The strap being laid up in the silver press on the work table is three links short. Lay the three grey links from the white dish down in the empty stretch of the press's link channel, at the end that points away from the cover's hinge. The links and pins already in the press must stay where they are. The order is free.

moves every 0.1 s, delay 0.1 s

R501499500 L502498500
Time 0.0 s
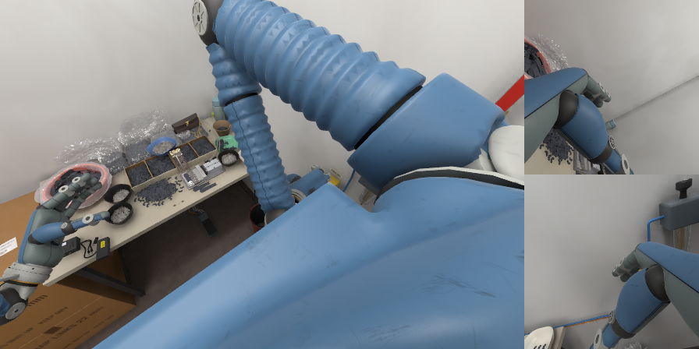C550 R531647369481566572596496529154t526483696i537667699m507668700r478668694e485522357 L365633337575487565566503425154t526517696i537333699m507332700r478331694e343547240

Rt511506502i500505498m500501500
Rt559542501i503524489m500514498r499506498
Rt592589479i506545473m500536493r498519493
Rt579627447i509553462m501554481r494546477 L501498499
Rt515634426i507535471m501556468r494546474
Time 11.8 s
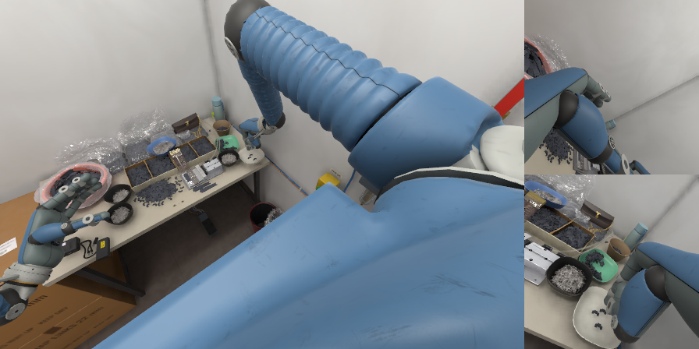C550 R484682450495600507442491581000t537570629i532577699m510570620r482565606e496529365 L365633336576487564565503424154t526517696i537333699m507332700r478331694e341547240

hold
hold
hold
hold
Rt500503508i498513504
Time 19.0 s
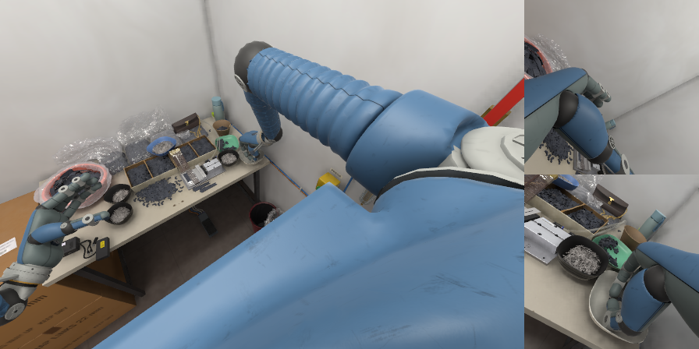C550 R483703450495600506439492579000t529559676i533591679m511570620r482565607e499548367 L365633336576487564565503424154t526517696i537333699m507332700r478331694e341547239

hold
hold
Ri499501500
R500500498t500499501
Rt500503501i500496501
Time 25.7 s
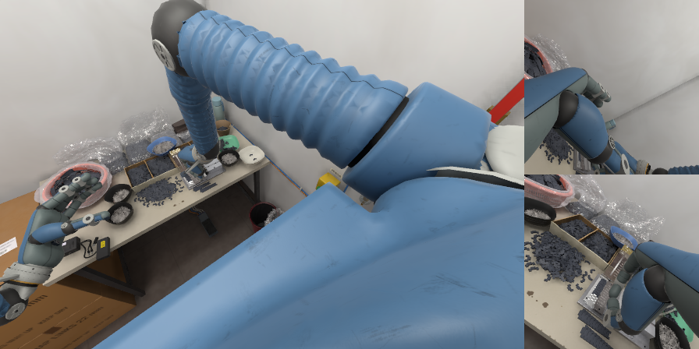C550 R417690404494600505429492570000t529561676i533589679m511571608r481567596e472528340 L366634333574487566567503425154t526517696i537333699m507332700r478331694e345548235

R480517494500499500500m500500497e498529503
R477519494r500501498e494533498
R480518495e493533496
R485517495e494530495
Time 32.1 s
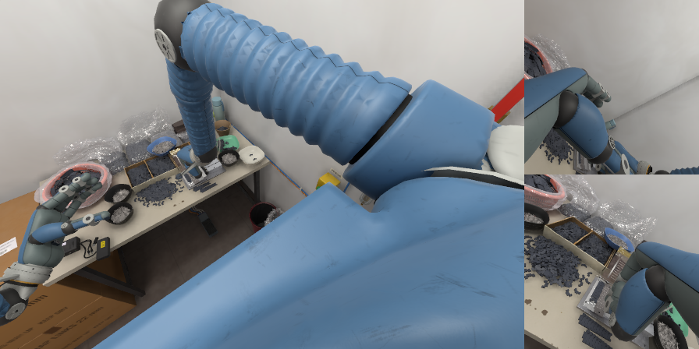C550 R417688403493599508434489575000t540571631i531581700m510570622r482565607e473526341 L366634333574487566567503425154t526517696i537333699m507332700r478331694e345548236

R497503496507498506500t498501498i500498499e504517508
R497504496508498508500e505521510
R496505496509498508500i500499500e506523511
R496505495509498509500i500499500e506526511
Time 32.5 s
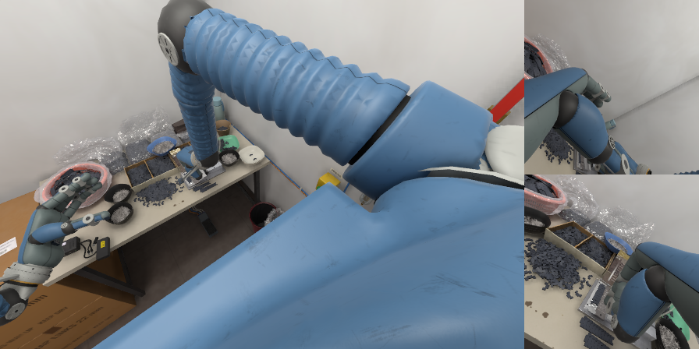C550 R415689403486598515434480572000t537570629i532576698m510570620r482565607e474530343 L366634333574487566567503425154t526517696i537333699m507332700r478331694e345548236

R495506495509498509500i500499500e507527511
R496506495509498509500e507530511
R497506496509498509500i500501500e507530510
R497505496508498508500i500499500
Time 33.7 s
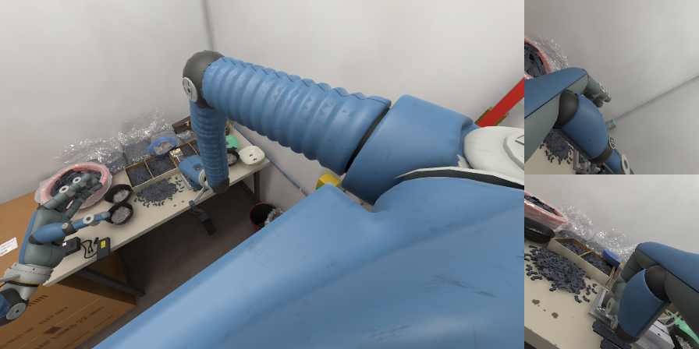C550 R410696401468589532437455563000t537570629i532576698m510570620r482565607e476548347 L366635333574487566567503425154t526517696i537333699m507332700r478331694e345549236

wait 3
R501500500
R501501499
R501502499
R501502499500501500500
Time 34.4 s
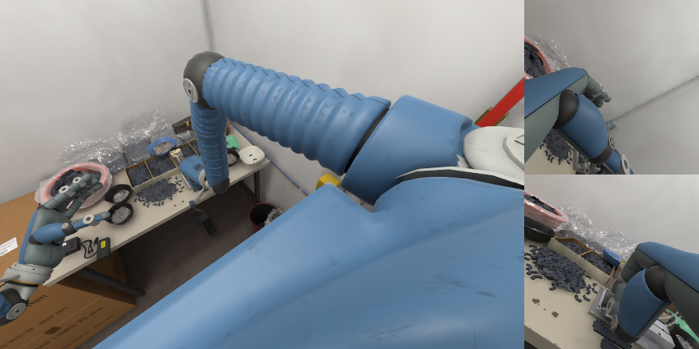C550 R410697401468589532437455563000t537570629i532576698m510570620r482565607e476548347 L366635333574487566567503425154t526517696i537333699m507332700r478331694e345549236

R501501499500504500500
R501500498500508500500i500501500e500508500
R501499498500512500500e502508502
R501499498500514500500
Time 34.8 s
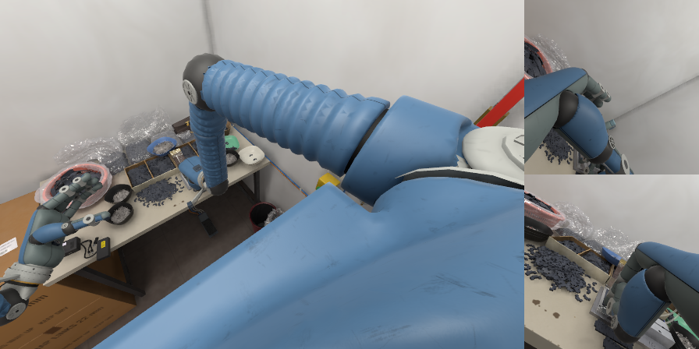C550 R410697401470589534442455568000t537570629i532577698m510570620r482565607e476549347 L366635333574487566567503425154t526517696i537333699m507332700r478331694e345549236

R500499498500514500500
R500499498500514500500i500502501
R500499498500513499500e493510492
R500499497500513499500i499501500e498510497
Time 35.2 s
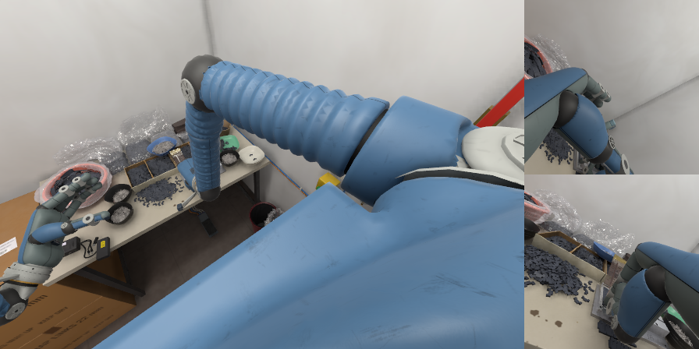C550 R410697401475589538453455576000t537570629i532577699m510570620r482565607e475549345 L366634333574487566567503425154t526517696i537333699m507332700r478331694e345548236

R500499499e503512503
R500499500e508510508
R500499502500500500500i500501500e509509509
R501499502500498500500
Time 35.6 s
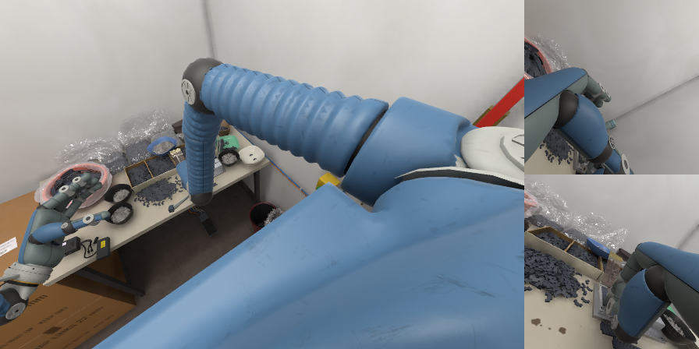C550 R410696405480589540460455580000t537569629i532577698m510570620r482565607e476550349 L366633337575487565566503425154t526517696i537333699m507332700r478331694e343547241

R501499502500497501500
Ri499502501
R502495500i499503501
R503489500500499500500i499502500
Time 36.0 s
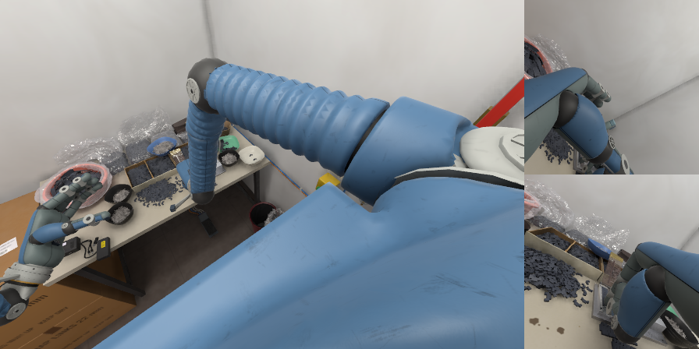C550 R410697401478589540457455578000t537570629i532577699m510570620r482565607e477551348 L366634333574487566567503425154t526517696i537333699m507332700r478331694e345549236

R507484502498497499500
R512481504496494497500i500499500
R517480506494492496500i500499500
R521480506492491496500
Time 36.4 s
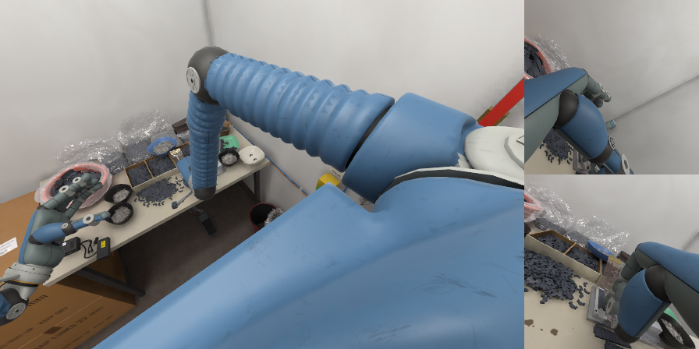C550 R412693402478591536452458577000t537570629i531578699m510570620r482565607e479544350 L366634333574487566567503425154t526517696i537333699m507332700r478331694e345549236

R519482505493492496500
R516485504494493497500
R510490502
hold
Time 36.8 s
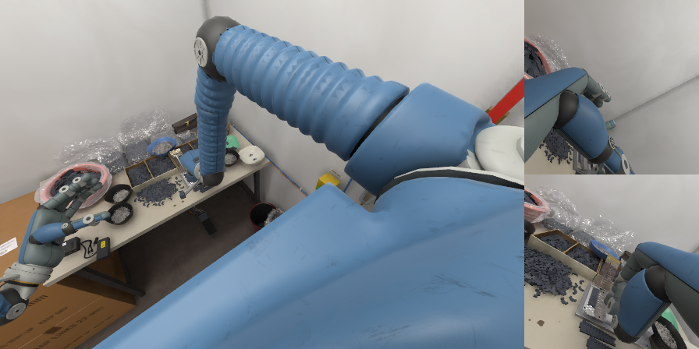C550 R417689403479593529445464576000t537570629i532577698m510570620r482565607e483536354 L366634333574487566567503425154t526517696i537333699m507332700r478331694e345549236

R503497500499499499500
hold
hold
hold
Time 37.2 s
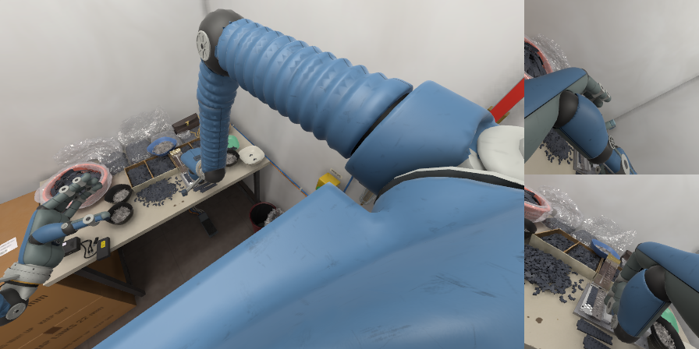C550 R418688403480594527444466575000t537570629i532577698m510570620r482565607e485534355 L366634333574487566567503425154t526517696i537333699m507332700r478331694e345549235

R502498500
R504498504
R510496512501500501500e504505504
R521495526501500502500e509504508
R534492540501499502500e514502512
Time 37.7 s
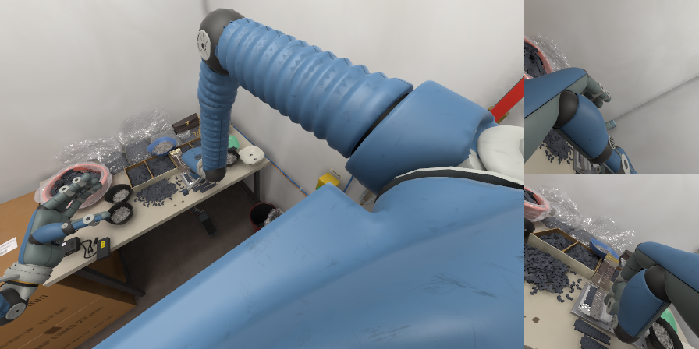C550 R419688406479594528444465575000t537570629i532577698m510570620r482565607e486534356 L366634333574487566567503425154t526517696i537333699m507332700r478331694e345549236

R549490553501499502500e521500517
R563488562501499502500e526498520
R575487565e531496522
R586488565499499500500e532498522
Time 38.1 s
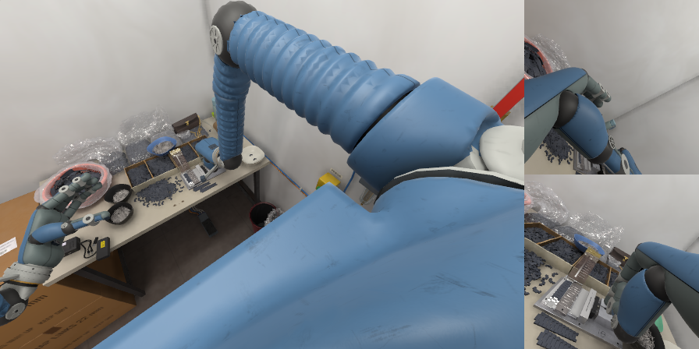C550 R436684424477593529443463574000t537570629i532577698m510570620r482565607e493531361 L366634333574487566567503425154t526517696i537333699m507332700r478331694e345548235

R593488560498500498500e533496521
R597489554497500497500e530497518
R595489545496501496500e530497517
R588491536496502495500e525497513
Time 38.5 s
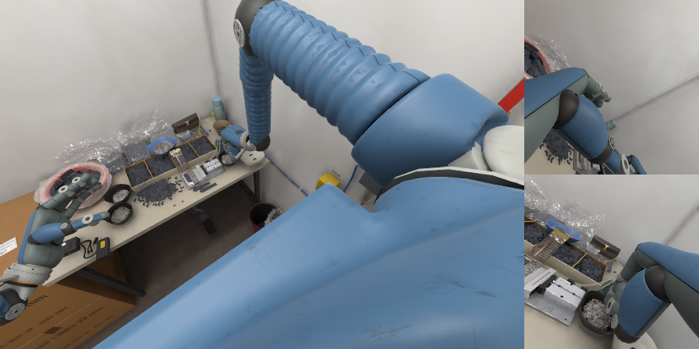C550 R462681442478594526443466575000t537570629i532577698m510570620r482565607e501528368 L365633336576487564565503424154t526517696i537333699m507332700r478331694e341547239

R575493527496503495500e521500511
R557494518e514501507
R536496510e507504504
Re501504501
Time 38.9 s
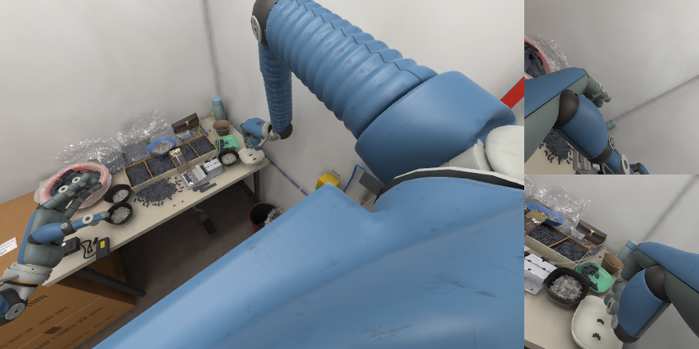C550 R484679451482596522443471577000t537570629i532577698m510570620r482565607e510525373 L366633336575487565566503425154t526517696i537333699m507332700r478331694e342547239

R506498500500501498500
hold
hold
hold
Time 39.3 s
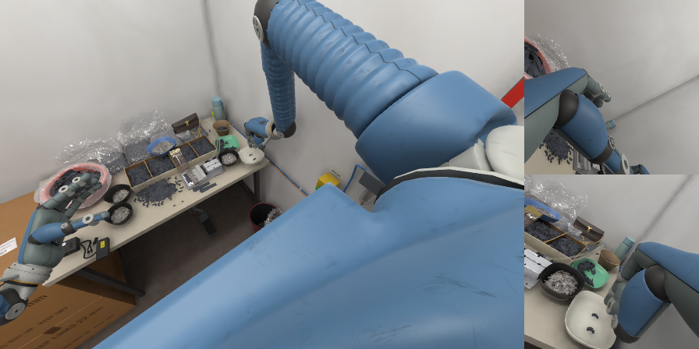C550 R488679451484596522444473578000t537570629i532577698m510570620r482565607e511525372 L365633336576487564565503424154t526517696i537333699m507332700r478331694e341547239

hold
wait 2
R499498498
hold
hold
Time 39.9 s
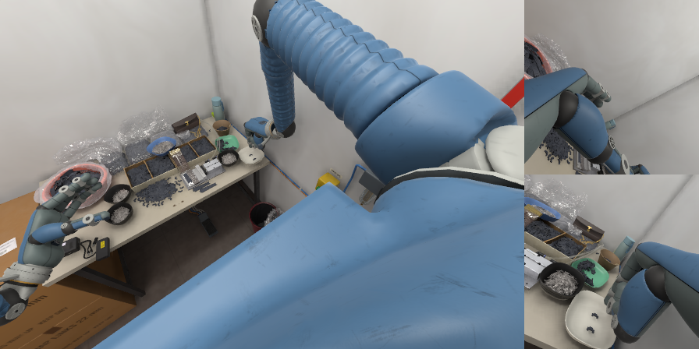C550 R487679450484596522444473578000t537570629i532577698m510570620r482565607e510525372 L365633336576487564565503424154t526517696i537333699m507332700r478331694e341547239

R499498499
hold
hold
R502505498
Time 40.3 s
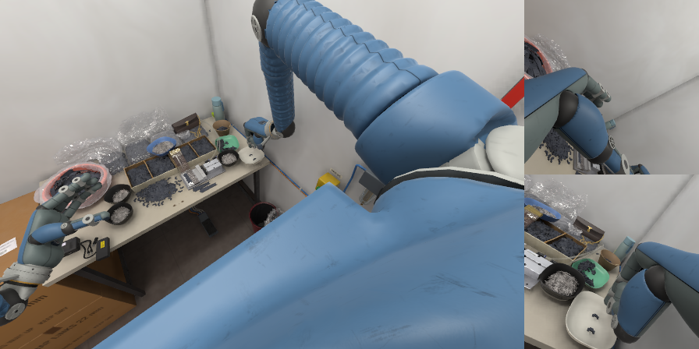C550 R487679450484596522444473578000t537570629i532577698m510570620r482565607e510525372 L365633336576487564565503424154t526517696i537333699m507332700r478331694e341547239

R505513496
R507524495500501501500
R509531494
R509534494
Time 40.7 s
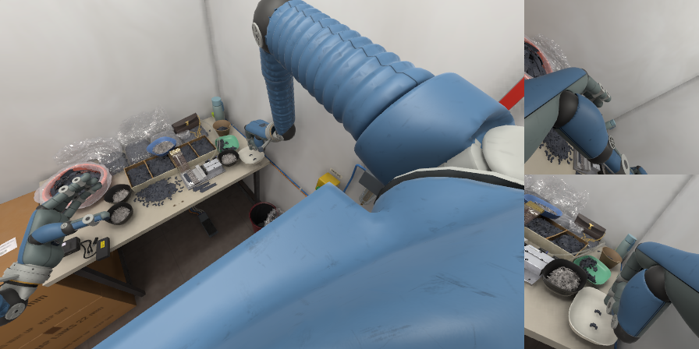C550 R488683451484596522443473578000t537570629i532577698m510570620r482565607e511528374 L366633336575487565566503425154t526517696i537333699m507332700r478331694e343547239

R510533494
R509529494501501500500
R507523495
R505517496
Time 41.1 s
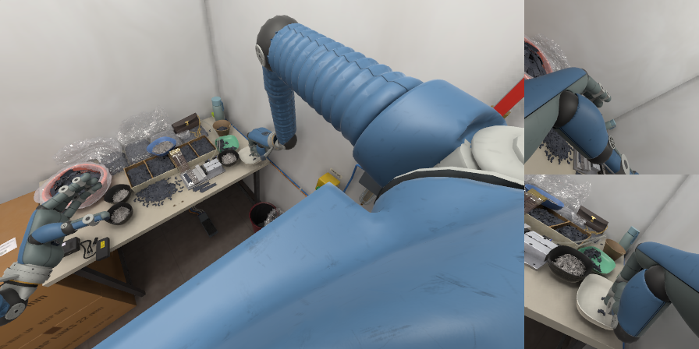C550 R491695448484596522445472579000t537570629i532577698m510570620r482565607e512540374 L365633336575488564565503424154t526517696i537333699m507332700r478331694e341547239

R502511498
hold
hold
R496499498
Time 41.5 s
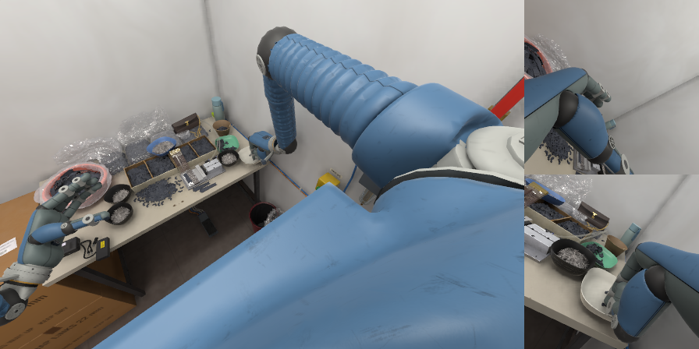C550 R491698448484596523445472579000t537570629i532577698m510570620r482565607e512543374 L365633336576487564565503424154t526517696i537333699m507332700r478331694e341547239

R492499497i500498499
R488499498i500497499
R487499499i501497499
R487498502i500497499
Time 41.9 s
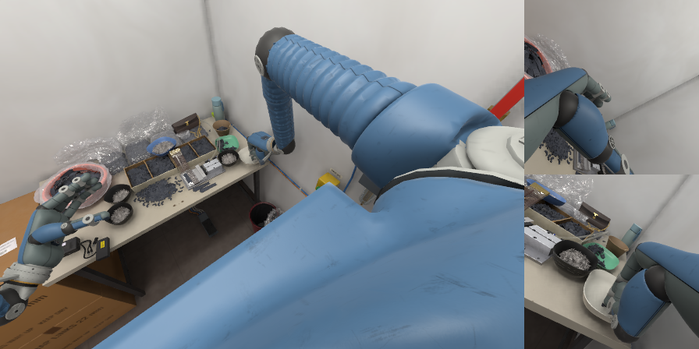C550 R488698449484596523444472578000t537570629i532575698m510570620r482565607e511543375 L366633336575487565566503425154t526517696i537333699m507332700r478331694e343547239

R488498504i500499500e492507496
R489498506
R490498507i500503501
R493498505
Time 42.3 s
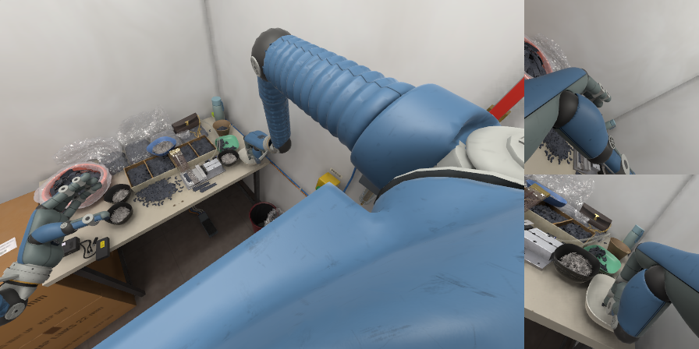C550 R485698450484596522444472578000t537570629i532576698m510570620r482565607e509543374 L366633336575487565566503425154t526517696i537333699m507332700r478331694e343547239

R496497503i500502501
R499492500500500500500
R500486500499500499500i499501500
R500476500496500497500
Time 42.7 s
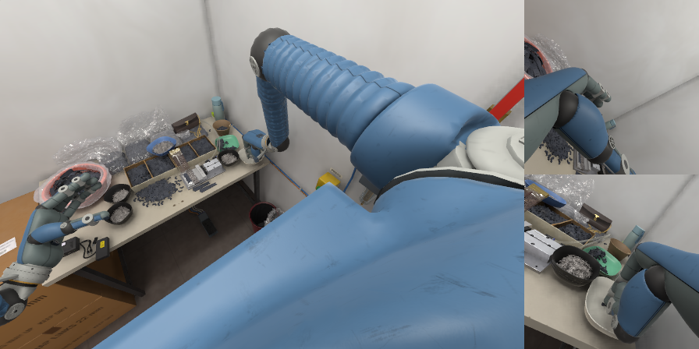C550 R484697450484596522445473579000t537570629i532578699m510570620r482565607e508543372 L365632336576487564565503424154t526517696i537333699m507332700r478331694e341547239

R499468501493500495500
R498463502490500493500
R498461502488500492500i500499500
R498465502489500492500
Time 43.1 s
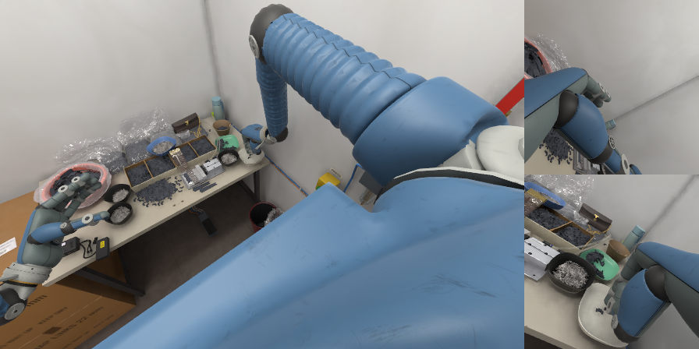C550 R484687450490599514444483581000t537570629i531578699m510570620r482565607e509530372 L365632336576487564565503424154t526517696i537333699m507332700r478331694e341547239

R500471501491500494500
R501481500495500496500
hold
hold
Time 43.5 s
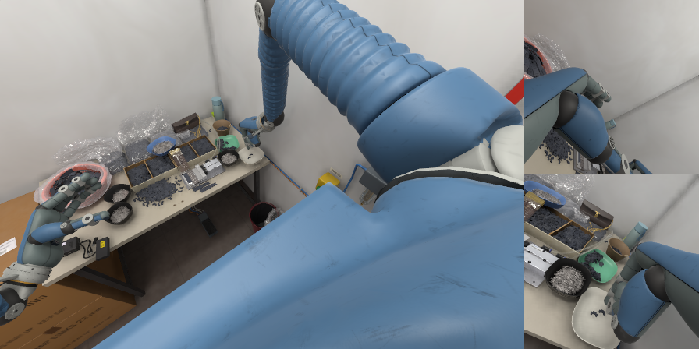C550 R484681451496600506443493582000t537570629i532578699m510570620r482565607e512520372 L365632336576487564565503424154t526517696i537333699m507332700r478331694e341547239

hold
hold
Rt499501503i499504501
Rt498498527i497526506
Rt494471560i495554506
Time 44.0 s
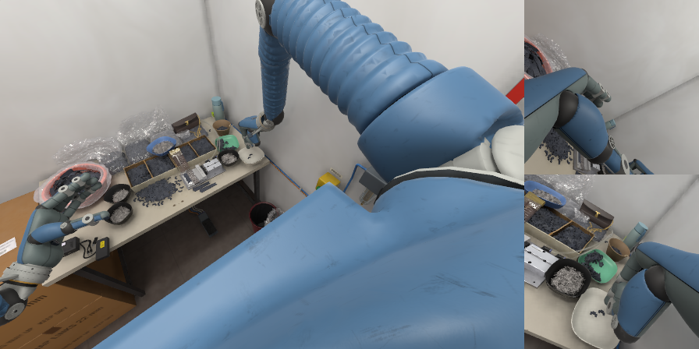C550 R484680451496600506443493582000t537570631i531580699m510570620r482565607e512520372 L365632336576487564565503424154t526517696i537333699m507332700r478331694e341547239

Rt489428563i495568501
Rt492422538i498560495
Rt496446509
Rt500476497i501518495
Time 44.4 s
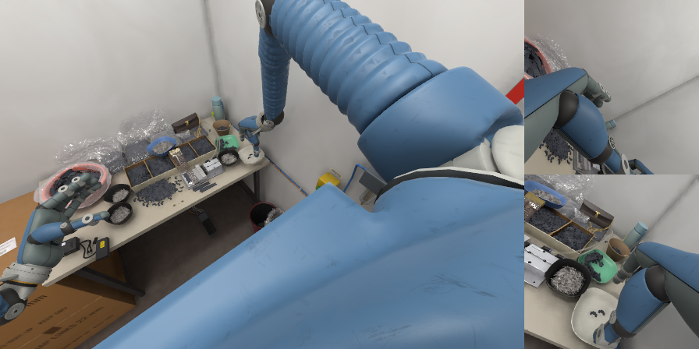C550 R484680451496600506443493582097t526492699i526659700m510570620r482565607e512520372 L365632336576487564565503424154t526517696i537333699m507332700r478331694e341547239

Rt500490497
hold
Rt500508501i500495501
Rt500518502i500487501
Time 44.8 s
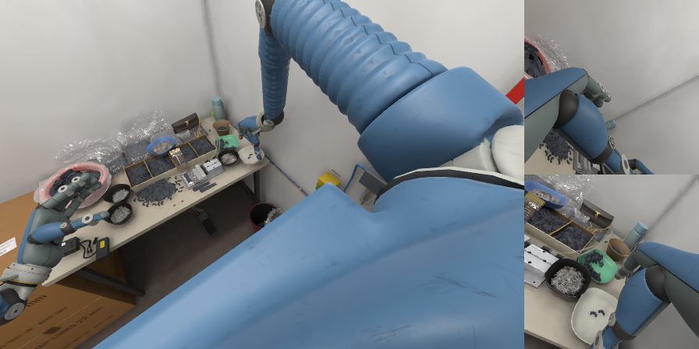C550 R484680451496600506443493582105t527485697i527661700m510570620r482565607e512520372 L365632336576487564565503424154t526517696i537333699m507332700r478331694e341547239

Rt500517501
Rt500512500i500494499
Rt499511500i499492499
Rt499514500i499489500
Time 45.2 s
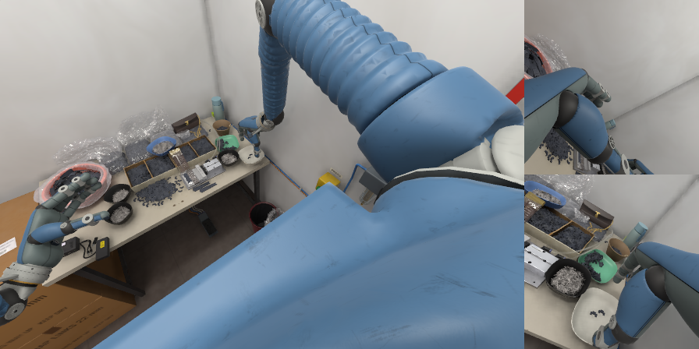C550 R484680451496600506443493582081t527503698i527649700m510570620r482565607e512520372 L365632336576487564565503424154t526517696i537333699m507332700r478331694e341547239

Rt500513500i500489500
Rt500510500i500489500
Rt500509500i500490500
Rt500509500i500489500
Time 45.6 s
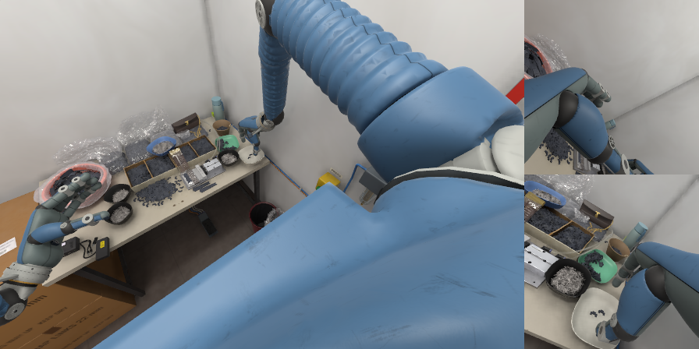C550 R484680451496600506443493582056t526520698i526632700m510570620r482565607e512520372 L365632336576487564565503424154t526517696i537333699m507332700r478331694e341547239

Rt501509496i501489494
Rt502509490i502488487
Rt502508485i503488479
Rt501504490i503490485
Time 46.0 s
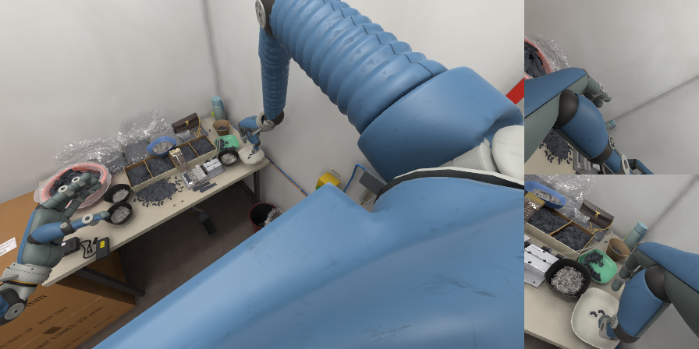C550 R484680451496600506443493582034t528533688i529615686m510570620r482565607e512520372 L365632336576487564565503424154t526517696i537333699m507332700r478331694e341547239

Rt499499500i502490493
Rt500503497i501490499
Rt501513491i501488500
Rt502512490i502487500
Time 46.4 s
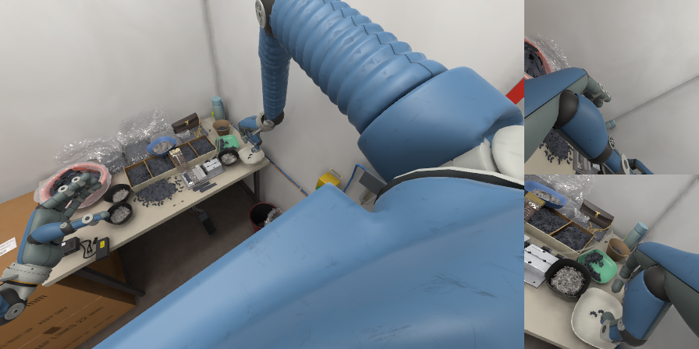C550 R484680451496600506443493582026t528535684i531604679m510570620r482565607e512520372 L365632336576487564565503424154t526517696i537333699m507332700r478331694e341547239

Rt501508495i501494500
Rt501505499i501494500
Rt500506500
Rt500512500
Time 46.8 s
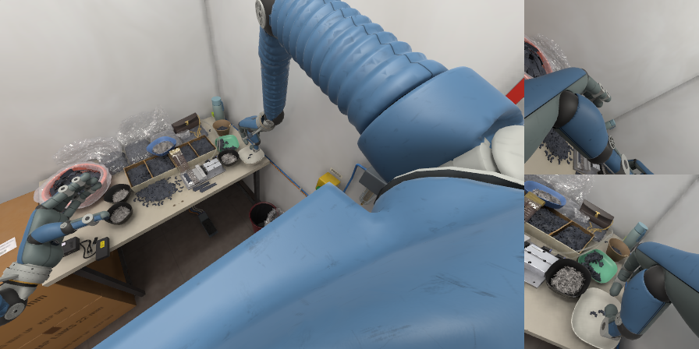C550 R484680451496600506443493582008t530548676i533593679m511570620r482565607e512520372 L365632336576487564565503424154t526517696i537333699m507332700r478331694e341547239

Rt500502499i500497499m500500499r500500498
Rt500501500i500499500m500499500r500500499
Rt500503500m500500501
Rm500500501r500500501
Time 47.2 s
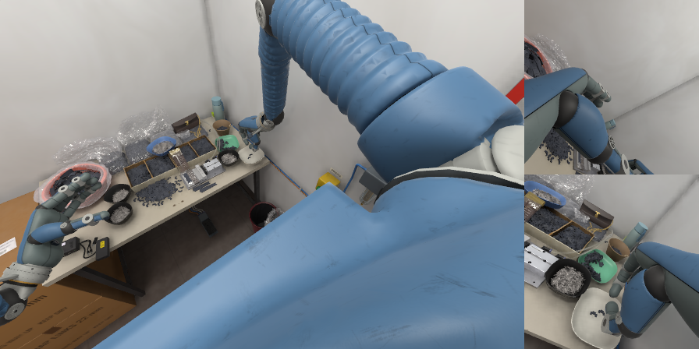C550 R484680451496600506443493582002t529553676i533591679m511570619r482565606e512520372 L365632336576487564565503424154t526517696i537333699m507332700r478331694e341547239

Rt500501500
Rt500501499i500498499m500500498r500500499
Rt500502500i500500499m500501500r499500500
Rt500503500m500500501
Rm500500501r500500501
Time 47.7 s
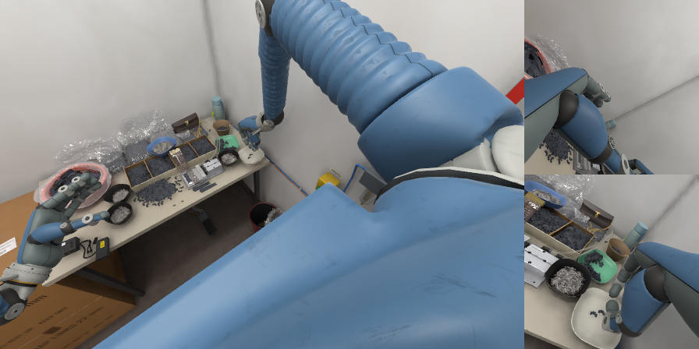C550 R484680451496600506443493582000t530557676i533591678m511570619r481565606e512520372 L365632336576487564565503424154t526517696i537333699m507332700r478331694e341547239

hold
hold
R500502499500499500500
R499506498
R499512498500498500500
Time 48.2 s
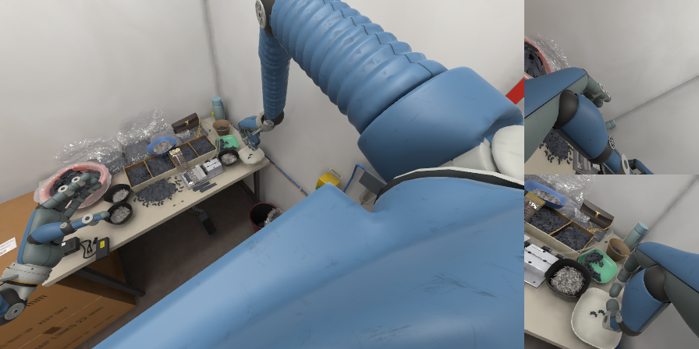C550 R484681451496600506443493582000t530558676i533591678m511570620r482565607e512520372 L365632336576487564565503424154t526517696i537333699m507332700r478331694e341547239

R498516498e496525503
R498519498501498501500e497529504
R498521497501498501500
R498518498
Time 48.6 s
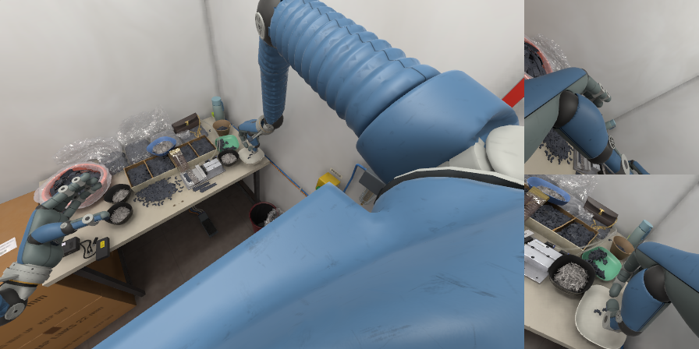C550 R483687450495600506441492580000t530558676i533591678m511570620r482565607e512527373 L365633336575487564565503424154t526517696i537333699m507332700r478331694e341547239

R499515497
R499510499
R499506498
hold
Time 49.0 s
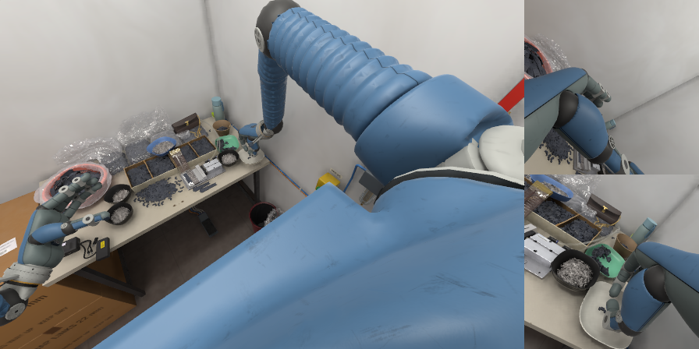C550 R482692450495600506440492580000t530558676i533591678m511570620r482565607e511531373 L365633336576487564565503424154t526517696i537333699m507332700r478331694e341547239

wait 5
R501498498
hold
hold
hold
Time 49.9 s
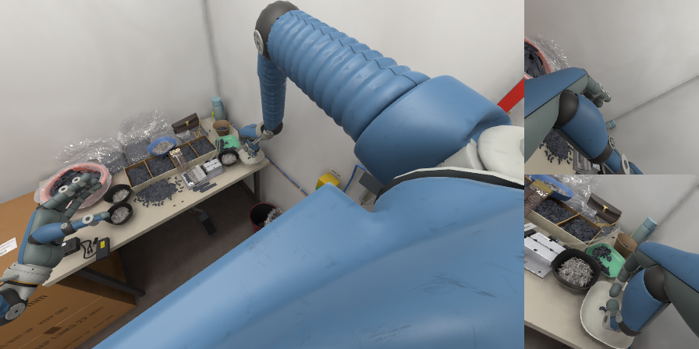C550 R482693450495600506440492580000t530558676i533591678m511570620r482565607e511532373 L365633336576487564565503424154t526517696i537333699m507332700r478331694e341547239

R501507498
R501516498500499500500
R501524498
R501526499
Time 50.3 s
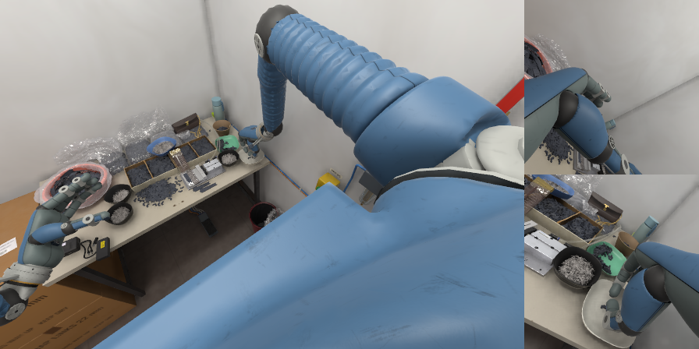C550 R483697450495600506440492579000t530558676i533591678m511570620r482565607e511536374 L365633336576487564565503424154t526517696i537333699m507332700r478331694e341547240

R500521499
R500515498
R500509498
R500506498
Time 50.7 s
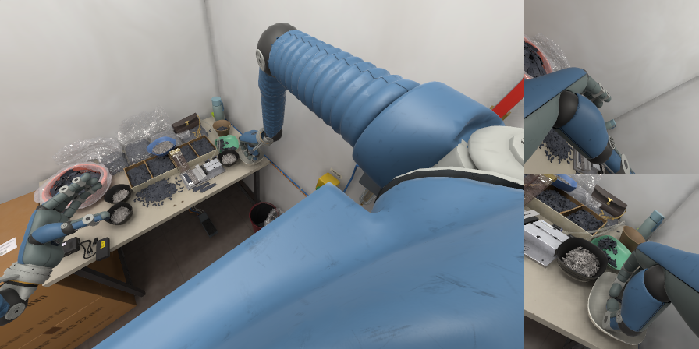C550 R482703450495600506440492579000t530558676i533591678m511570620r482565607e512541374 L365633336576487564565503424154t526517696i537333699m507332700r478331694e341547239

hold
hold
hold
Ri499501501
Rt500503500i500498501
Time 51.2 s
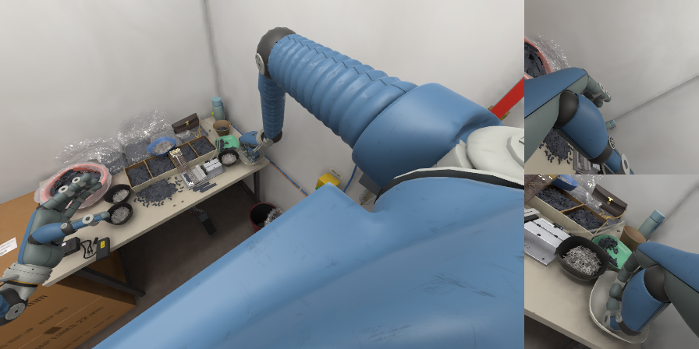C550 R482704451494600506439492579000t530559676i533591678m511570620r482565607e512543375 L366633336575487565566503425154t526517696i537333699m507332700r478331694e343547239

Rt500504500i500496500
Rt500504500i501495500
Rt500504500i501495500
Rt500501499i500499499m500500499r500500499
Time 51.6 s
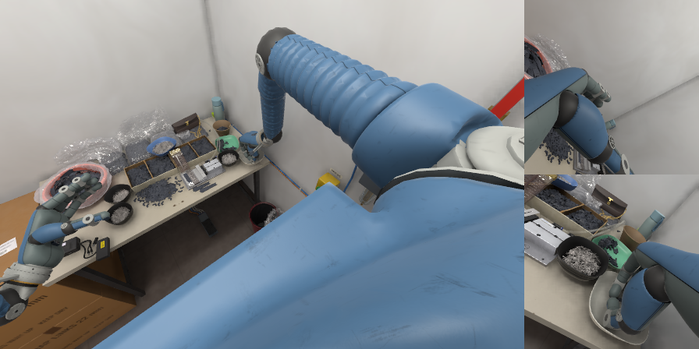C550 R482704450494600507440491579000t530561676i533589679m511570620r482565607e512543374 L365633336576487564565503424154t526517696i537333699m507332700r478331694e341547240

Rt500503498i500497498m500500495r500500495
Rm500499495
Ri501496498m500499495r500500495
Rm500500495r500500495
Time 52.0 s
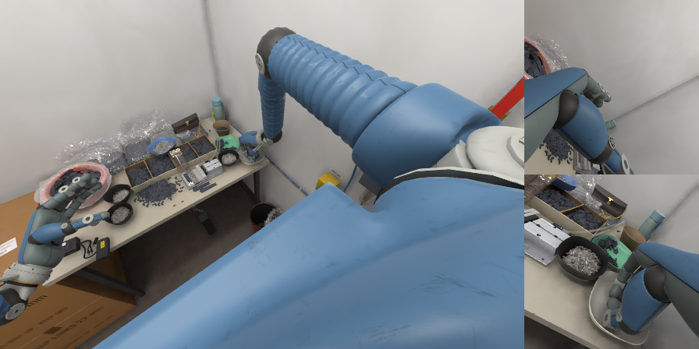C550 R482704450494600506440491579000t530561676i533589679m511569615r482565602e512543374 L365633336576487564565503424154t526517696i537333699m507332700r478331694e341547240

Rt500504499m500500495
Rm500500495r500501496
Rm500500495r500501496
hold
